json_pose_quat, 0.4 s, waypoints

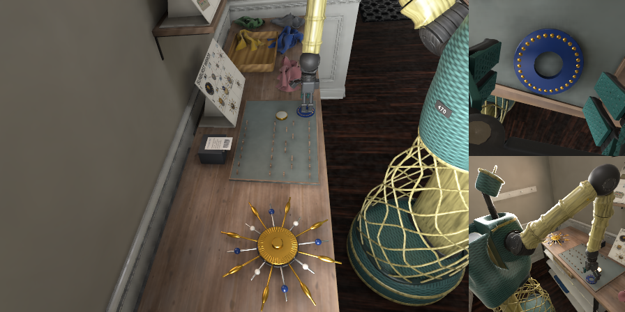R 409 -509 60, 1 0 -100, -32 -95 0, 97. Camera 869 554 966, -4 -68 -73, -97 20 -13
{"arm": {"position": [0.409, -0.509, 0.060], "rotation": [0.001, -0.986, 0.164, -0.003], "gripper": 0.097}}

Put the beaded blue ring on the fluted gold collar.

{"arm": {"position": [0.409, -0.510, 0.052], "rotation": [-0.001, -0.986, 0.164, -0.003]}}
